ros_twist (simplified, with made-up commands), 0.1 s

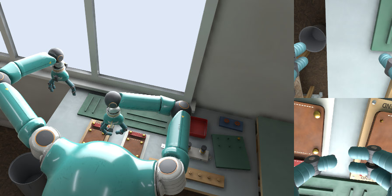R 352 62 105, 0 0 -100, -21 98 0, 14, tips 0 -17 130, 12 15 131, -12 15 130. L 527 405 131, 0 1 -100, -1 -100 -1, 106, tips 0 62 145, 12 -61 147, -12 -61 147. Base. Camera -392 -209 1158, 69 12 -71, 23 -97 7

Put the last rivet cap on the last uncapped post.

right_twist: {linear: {x: 0.083, y: -0.222, z: 0.003}, angular: {x: 0.01, y: 0.02, z: -0.09}}
right_gripper: {position: 0.014}
right_thumb: {thumb_x: 0.000, thumb_y: 0.000, thumb_z: 0.000}
right_index: {index_x: 0.000, index_y: 0.000, index_z: 0.000}
right_middle: {middle_x: 0.000, middle_y: 0.000, middle_z: 0.000}
left_twist: {linear: {x: 0.000, y: 0.000, z: 0.000}, angular: {x: 0.00, y: 0.00, z: 0.00}}
left_gripper: {position: 0.106}
left_thumb: {thumb_x: 0.000, thumb_y: 0.000, thumb_z: 0.000}
left_index: {index_x: 0.000, index_y: 0.000, index_z: 0.000}
left_middle: {middle_x: 0.000, middle_y: 0.000, middle_z: 0.000}
cmd_vel: {linear: {x: 0.000, y: 0.000}, angular: {z: 0.00}}
